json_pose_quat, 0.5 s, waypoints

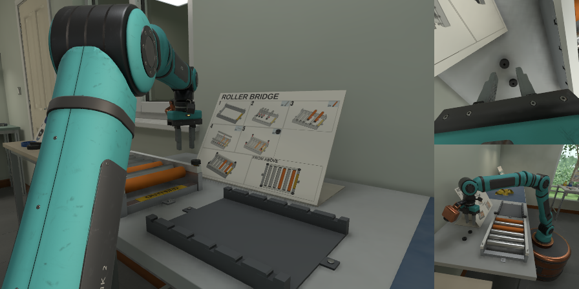R 854 271 84, 1 1 -100, -83 55 -1, 38. Camera 14 -207 248, 91 39 -16, 39 -92 -1
{"arm": {"position": [0.854, 0.271, 0.084], "rotation": [0.009, -0.473, 0.881, 0.002], "gripper": 0.038}}

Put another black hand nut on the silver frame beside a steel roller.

{"arm": {"position": [0.861, 0.270, 0.012], "rotation": [0.000, -0.492, 0.870, 0.000]}}
